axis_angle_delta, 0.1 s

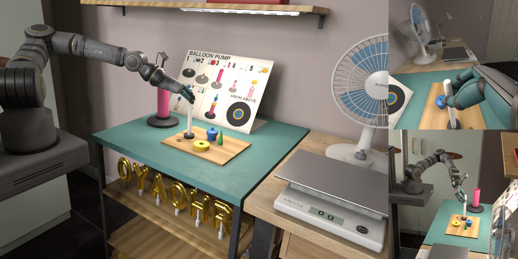R 484 -240 1035, 70 -29 -65, -38 -92 0, 9, tips 13 25 105, 18 45 105, 4 47 106. Base. Camera -267 -778 1300, 76 53 -38, 58 -81 5

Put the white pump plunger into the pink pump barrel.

position: 0.0 0.0 0.1; gripper: 0.0; thumb: 0.0 0.7 -0.2; index: -0.1 -0.2 -0.1; middle: 0.0 -0.3 -0.1
base: 0.0 0.0 0.0
